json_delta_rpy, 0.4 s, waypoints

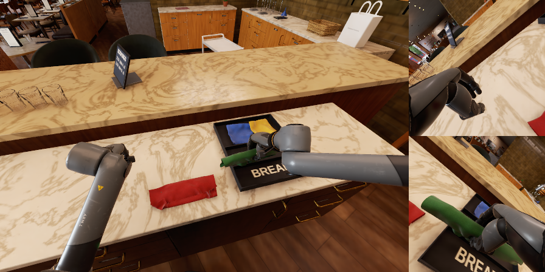R 545 -150 134, 0 0 -100, 93 37 0, 11, tips 17 32 123, 25 60 125, 6 60 125, -14 68 121. L 450 339 130, 3 2 -100, -93 -36 -3, 21, tips 17 -28 123, 25 -65 125, 6 -65 125, -14 -65 121. Base. Head 6 46. Camera 131 8 647, 69 7 -72, 10 -100 0

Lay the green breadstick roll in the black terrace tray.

{"right": {"position": {"x": -0.1, "y": 0.3, "z": 0.0}, "grip": 0.00, "thumb": {"thumb_x": 1.1, "thumb_y": 5.6, "thumb_z": -1.6}, "index": {"index_x": 0.0, "index_y": -3.6, "index_z": -1.2}, "middle": {"middle_x": 0.0, "middle_y": -2.4, "middle_z": -1.3}, "ring": {"ring_x": -0.1, "ring_y": 0.3, "ring_z": 0.0}}, "left": {"position": {"x": -0.1, "y": 0.1, "z": 0.0}, "grip": 0.22, "thumb": {"thumb_x": 0.1, "thumb_y": 0.6, "thumb_z": -0.2}, "index": {"index_x": -0.4, "index_y": -0.5, "index_z": -0.4}, "ring": {"ring_x": -0.4, "ring_y": -0.4, "ring_z": -0.4}}, "base": {"forward": 0.0, "left": 0.0, "turn_left": -1.6}}
